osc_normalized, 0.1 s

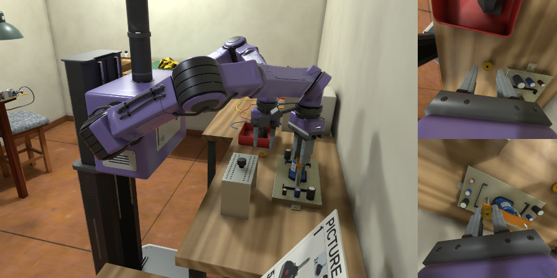R 536 -31 929, 0 1 -100, -57 82 1, 24. L 415 150 874, 0 0 -100, 100 1 0, 43. Base. Camera 492 -858 1329, -24 88 -41, 96 27 1

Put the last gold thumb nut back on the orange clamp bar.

[-0.001, 0.000, 0.000, 0.005, -0.010, -0.341, 1.00, 0.000, 0.000, 0.000, 0.000, 0.000, 0.000, 0.09, 0.000, 0.000, 0.000]
